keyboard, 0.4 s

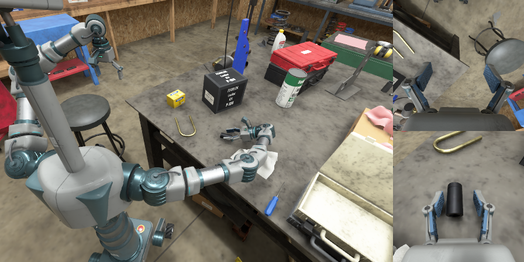R 223 803 756, -84 46 28, 32 0 95, 58. L -367 506 810, 0 100 0, -99 0 15, 96. Base. Camera 1728, 4 72 69, 100 -6 0

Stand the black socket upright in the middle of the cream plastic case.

R> a8 f7 s8 e1 l1 x40
